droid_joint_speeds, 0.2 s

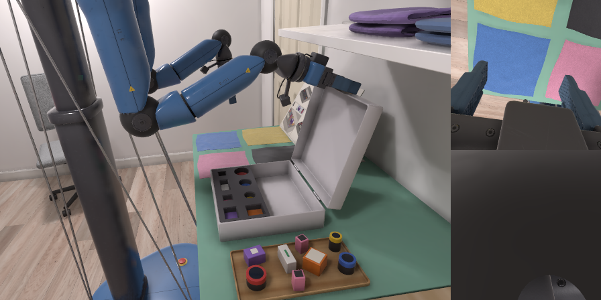R joints -8 -2 118 -10 -47 9, 609 -173 334, 93 0 -37, 0 -100 0, 70. L joints 16 -9 126 2 -111 -15, 371 289 203, 10 0 -99, 0 -100 0, 94. Torso joints 795. Base. Camera 228 -870 517, 8 90 -43, 99 -12 -6

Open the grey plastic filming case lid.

[0.00, 0.00, 0.00, 0.00, 0.00, 0.00, 0.00, 0.00, 0.00, 0.00, 0.00, 0.00, 0.00, 0.00, 0.000, 0.000, 0.000, 0.00]
